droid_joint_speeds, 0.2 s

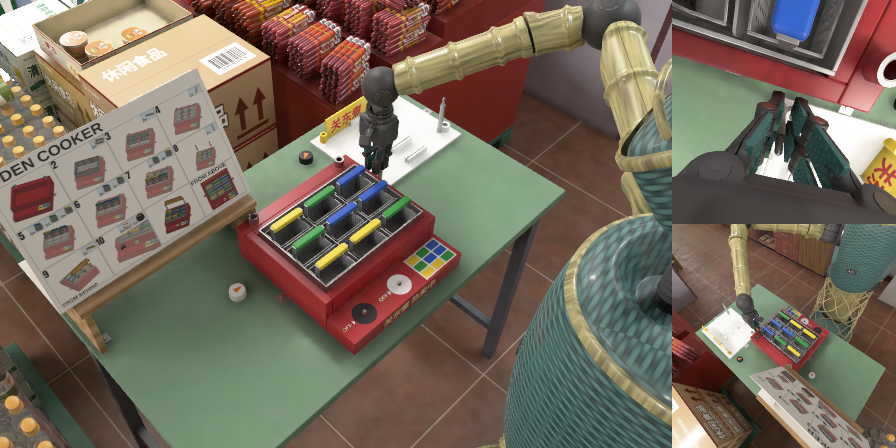R joints 111 54 53 101 -81 -69 -41, 747 -355 87, 0 0 -100, 99 -14 0, 12. Torso joints 667. Base. Camera 79 664 1233, 41 -52 -75, -79 -61 0

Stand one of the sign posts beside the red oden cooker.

[0.00, 0.00, 0.00, 0.00, 0.00, 0.00, 0.00, 1.00, 0.000, 0.000, 0.000, 0.00]
